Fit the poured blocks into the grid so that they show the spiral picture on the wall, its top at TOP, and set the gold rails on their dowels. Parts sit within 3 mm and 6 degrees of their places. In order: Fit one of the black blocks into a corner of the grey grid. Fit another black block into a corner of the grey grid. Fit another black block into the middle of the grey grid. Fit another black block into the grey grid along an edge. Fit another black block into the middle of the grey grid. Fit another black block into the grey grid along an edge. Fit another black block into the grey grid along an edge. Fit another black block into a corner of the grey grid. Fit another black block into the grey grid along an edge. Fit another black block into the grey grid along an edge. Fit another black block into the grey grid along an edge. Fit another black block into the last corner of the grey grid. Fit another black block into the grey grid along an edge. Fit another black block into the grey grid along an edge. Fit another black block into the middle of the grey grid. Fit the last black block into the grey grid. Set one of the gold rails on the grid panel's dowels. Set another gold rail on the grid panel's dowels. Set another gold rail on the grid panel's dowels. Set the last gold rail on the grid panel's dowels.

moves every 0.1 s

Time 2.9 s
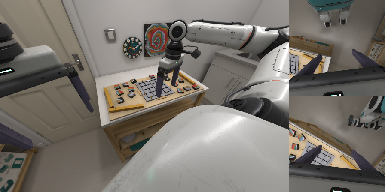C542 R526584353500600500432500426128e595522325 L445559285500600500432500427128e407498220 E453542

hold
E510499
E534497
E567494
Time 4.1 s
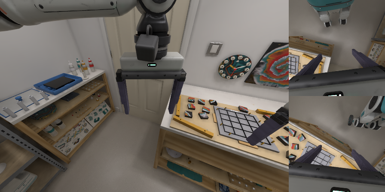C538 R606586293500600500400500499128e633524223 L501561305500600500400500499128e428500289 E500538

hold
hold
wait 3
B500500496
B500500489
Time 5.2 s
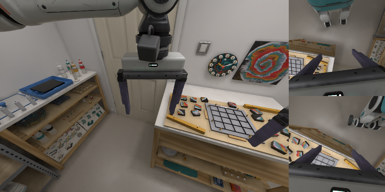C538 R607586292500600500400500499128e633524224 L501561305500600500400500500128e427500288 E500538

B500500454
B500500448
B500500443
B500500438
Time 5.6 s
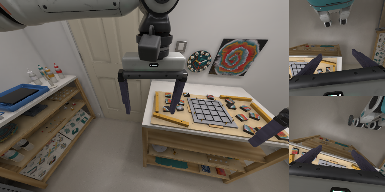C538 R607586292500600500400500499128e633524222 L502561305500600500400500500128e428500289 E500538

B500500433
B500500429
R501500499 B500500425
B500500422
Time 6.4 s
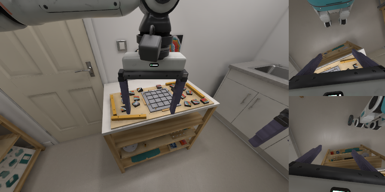C538 R607586292500600500400500499128e632523226 L502561305500600500400500500128e426500287 E500538

B500500417
B500500418
B500500419
B500500421
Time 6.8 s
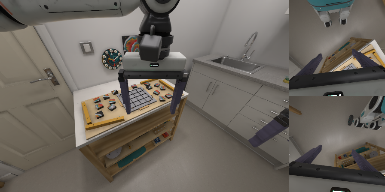C538 R607586292500600500400500499128e632523226 L502561305500600500400500500128e426500287 E500538

B500500425
B500500428
L499500500 B500500432
B500500436
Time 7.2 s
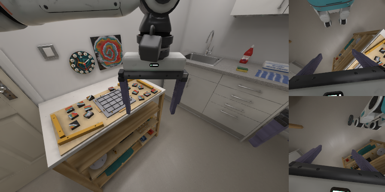C538 R607586292500600500400500499128e632523225 L502561305500600500400500500128e427500288 E500538

R499500500 B500500442
B500500447
B500500453
B500500459
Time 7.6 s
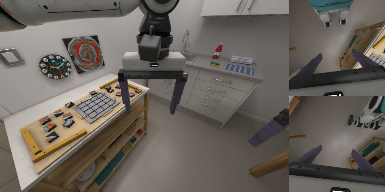C538 R607586292500600500400500499128e633523222 L502561306500600500400500500128e429500289 E500538

R500500500 B500500466
L499500500 B500500472
B500500479
B500500487
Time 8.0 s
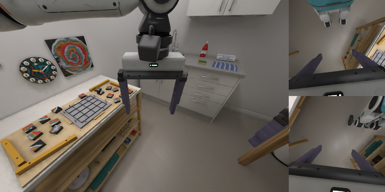C538 R607586292500600500400500499128e633523222 L502561305500600500400500500128e428500289 E500538

R499500501 L499500500 B500500494
hold
hold
hold
hold
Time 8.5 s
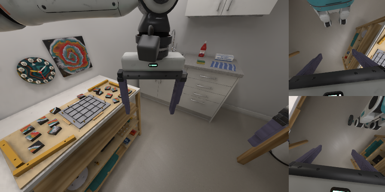C538 R607586292500600500400500499128e633524222 L501561305500600500400500500128e428500289 E500538

B501500500
B507500500
B517500501
B528500502
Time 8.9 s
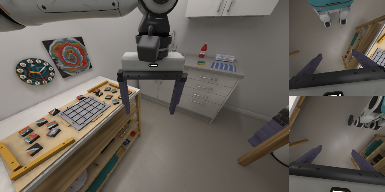C538 R606586293500600500400500499128e633524221 L501561306500600501400500500128e428500288 E500538

B538500502
B546500502
B553500502
B558500503
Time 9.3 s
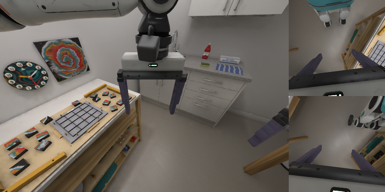C538 R606586292500600500400500499128e633524219 L501561306500600500400500500128e428500286 E500538

B563500503
B566500503
B567501503
B567501504
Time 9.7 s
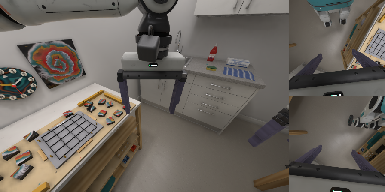C538 R606586292500600500400500499128e633524218 L501561305500600500400500500128e428500285 E500538

B565500504
B562500503
B557500503
B550500502
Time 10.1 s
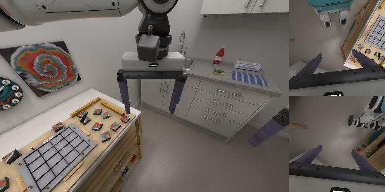C538 R606586292500600500400500499128e633524222 L501561305500600500400500500128e428500289 E500538

B543500502
B534500502
B525500502
B515500501
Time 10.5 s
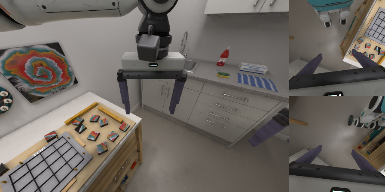C538 R606586292500600500400500499128e633524221 L501561305500600500400500500128e428500288 E500538

hold
hold
B500500500
B501500503
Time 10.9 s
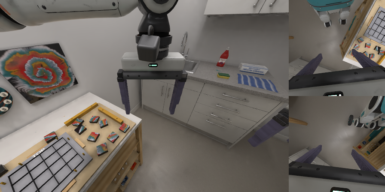C538 R606586292500600500400500499128e633524223 L501561305500600500400500500128e428500290 E500538

B502500510
B502500519
B502500529
L499500500 B503500538
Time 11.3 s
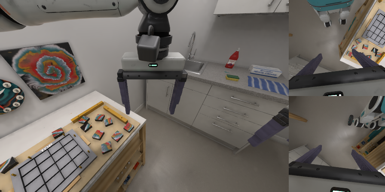C538 R606586292500600500400500499128e633524220 L501561305500600500400500500128e429500290 E500538

R499500501 B504500547
B504500554
B504500561
L499500500 B505501567
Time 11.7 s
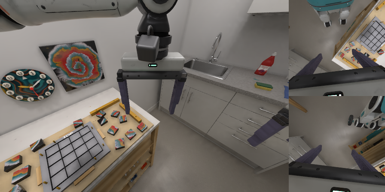C538 R606586293500600500400500499128e633524223 L501561305500600500400500500128e428500289 E500538

R499500501 B506501572
B506500576
B505500578
B505500580
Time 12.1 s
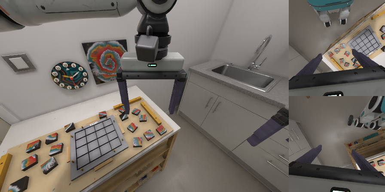C538 R606586293500600500400500499128e633525219 L501561306500600500400500500128e430500291 E500538

B506501580
B506501579
B506500577
B505500573
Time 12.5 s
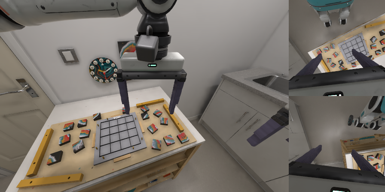C538 R606586293500600500400500499128e634525219 L501561306500600500400500500128e430500291 E500538

B505500569
B504501563
R500500500 B504500557
B504500549
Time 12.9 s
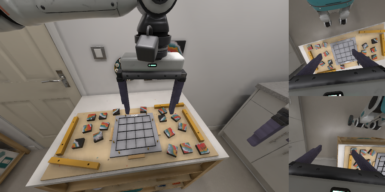C538 R606586293500600500400500499128e634525220 L501561306500600500400500500128e429500290 E500538

B503500541
R501500500 L501500500 B502500533
B502500524
B501500514
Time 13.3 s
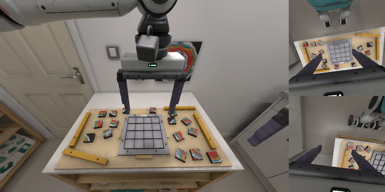C538 R606586293500600500400500499128e633525222 L501561306500600500400500500128e428500289 E500538

R501500499 L501500500
hold
R500500499
hold
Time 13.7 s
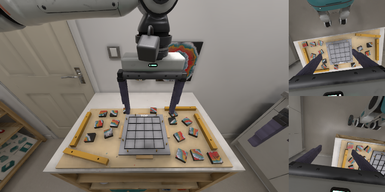C538 R606586292500600500400500499128e633524222 L501561306500600500400500500128e428500289 E500538

hold
hold
hold
R500501500
R499504501500500501500
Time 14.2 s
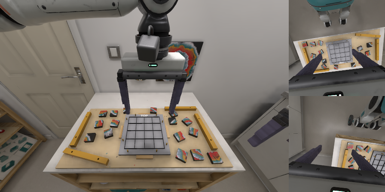C538 R606586292500600500400500499128e633524222 L501561306500600500400500500128e428500289 E500538

R497508503500501503500e503513503
R494512505500501504500e504520507
R490517508500501505500e504525511
R486521511499501506500e504530515
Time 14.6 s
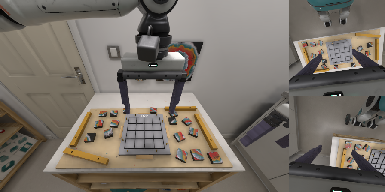C538 R603592295493600500400493501128e634532225 L501561306500600500400500500128e428500289 E500538

R480524514499499506500e502535520
R474526516499498506500e501538525
R468526518499497506500e496537531
R462524521499495505500e492534536
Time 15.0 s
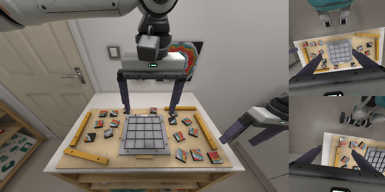C538 R591603302484599497401484497128e634548236 L501561306500600500400500500128e428500289 E500538

R457522523499493503500e488531541
R454518523499492501500e483525546
R452514522500490499500e480519546
R453510521501490497500e477514545
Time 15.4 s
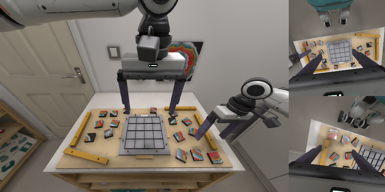C538 R570611312484599493403483484128e627559256 L501561306500600500400500500128e428500289 E500538

R455507519502490496500e475508543
R458504517503490495500e474503540
R463501515504490494500e475499535
R469499513504491494500e477496530
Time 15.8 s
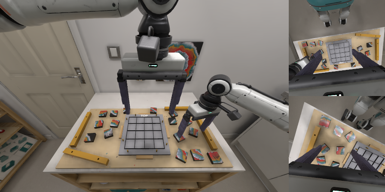C538 R553612319494600496405493469128e615561274 L501561306500600500400500500128e428500289 E500538

R475498510504493495500e480494524
R481498507503495496500e484497517
R487498505503496497500e489497511
R493500503
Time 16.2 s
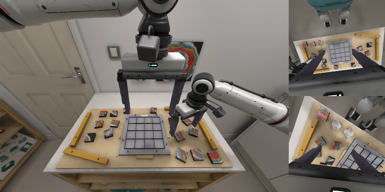C538 R546612322500600500407500462128e608559282 L501561305500600500400500500128e428500289 E500538

hold
R500500500
hold
hold
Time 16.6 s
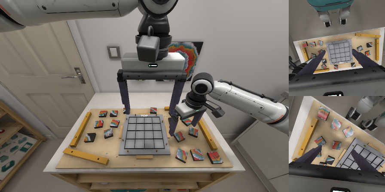C538 R545612322500600500407500462128e607559282 L501561306500600500400500500128e428500289 E500538

R500500504500502500460
R499500510500504500460
R498500517500507500460
R497500523500510500500
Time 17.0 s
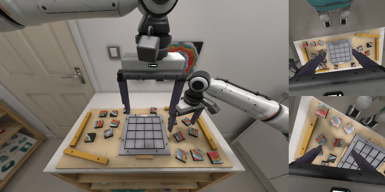C538 R545612328500600500405500470116e605559284 L501561306500600500400500500128e428500289 E500538

R497500528500512500460
R497500531500513500460
R497500530501513500475
R497502526501511500500
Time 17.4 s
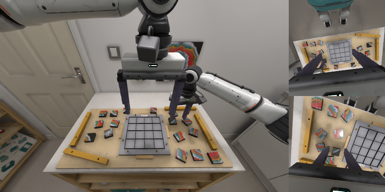C538 R543612340500600499401500488062e598559289 L501561306500600500400500500128e428500289 E500538

R498517519501508500500
R498532513501505500500
R499536506
R500531502
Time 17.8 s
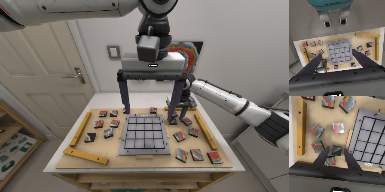C538 R543624345500600500400500495062e594563291 L501561305500600500400500500128e428500289 E500538

R500521500e501506498
R500513499
R500505500500501500500
hold
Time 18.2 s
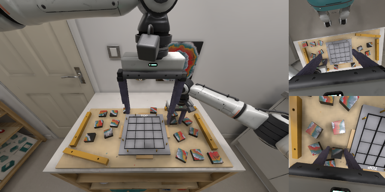C538 R542629345500600500400500495062e594565290 L501561306500600500400500500128e428500289 E500538

R500500500500500500500
hold
R500500500500500500477
hold
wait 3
